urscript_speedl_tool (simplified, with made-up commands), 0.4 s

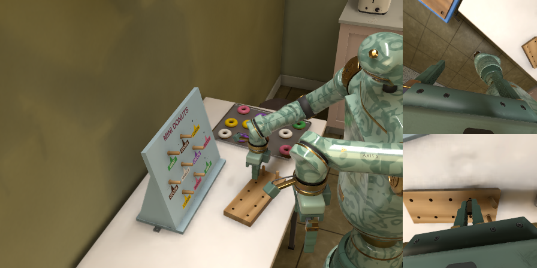R 153 1215 1382, -2 100 1, 38 0 92, 11. L 198 844 781, 0 100 0, -1 0 100, 110. Base. Camera 1279, -2 60 80, 100 4 0

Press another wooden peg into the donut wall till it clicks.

right: speedl(in_tool([0.085, -0.004, -0.144, 0.00, 0.66, 0.00]), a=5)
right: rq_move(255)
left: speedl(in_tool([0.000, 0.000, 0.000, 0.00, 0.00, 0.00]), a=5)
left: rq_move(0)
set_base([0.000, 0.000, 0.000])
